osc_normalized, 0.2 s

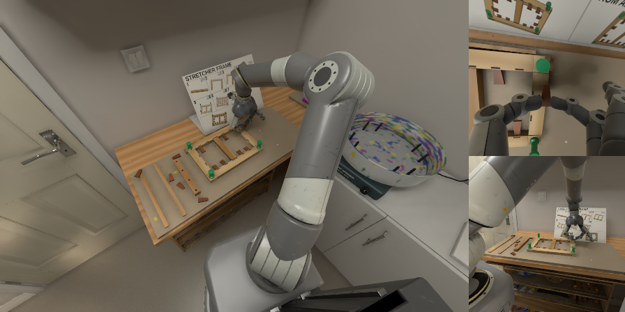R 651 -160 68, 11 -9 -99, 33 -94 12, 12, tips 0 -20 158, 30 108 169, 0 15 160, -30 108 170. Camera 11 130 690, 59 -22 -78, -35 -94 0

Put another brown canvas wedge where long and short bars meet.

[-0.019, 0.196, -0.050, -0.028, 0.056, -0.027, 1.00, 0.000, 0.000, 0.000, 0.000, 0.000, 0.000, 0.000, 0.000, 0.000, 0.000, 0.000, 0.000]
